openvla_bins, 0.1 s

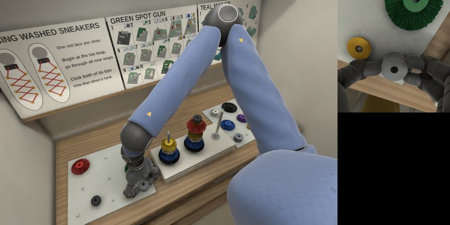R -108 315 718, 3 73 68, 69 -51 51, 35, tips 0 -30 158, 15 27 160, -15 27 160. Base. Camera 1542, -2 -73 -68

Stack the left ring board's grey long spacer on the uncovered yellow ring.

128 128 128 128 128 128 34 128 128 128 128 128 128 128 128 128 128 128 128
